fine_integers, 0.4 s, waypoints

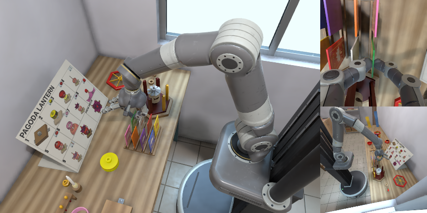R 550 7 122, 10 1 -99, 99 13 10, 0, tips 0 -14 176, 30 124 157, 0 9 179, -30 120 161. Base. Camera 190 511 970, 25 -55 -79, -92 -38 -2
55048,719,12199,20271,23054,1165,0,0,-1403,17620,3035,12415,15694,0,922,17855,-3034,11968,16139,0,0,0

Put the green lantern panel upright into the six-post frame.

55056,729,13675,20266,23054,1167,0,0,-142,16957,3034,11551,16409,0,-1170,16770,-3034,11231,16666,65,0,1
